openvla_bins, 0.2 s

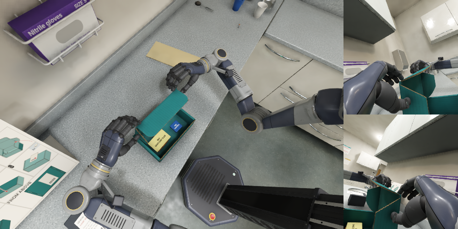R 20 -94 584, -61 77 17, -51 -21 -83, 45, tips 15 16 125, 21 77 126, 4 76 125, -13 77 122, -28 78 109. L -117 51 510, 50 -40 77, -10 85 51, 45, tips 15 -16 124, 21 -76 125, 4 -76 125, -13 -77 121, -27 -79 109. Base. Camera 694, 6 -40 -91

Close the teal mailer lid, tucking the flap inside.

127 129 128 128 128 128 117 128 128 128 128 128 128 128 128 128 128 128 128 128 128 128 128 128 129 128 128 128 116 128 128 128 128 128 128 128 128 128 128 128 128 128 128 128 128 128 128
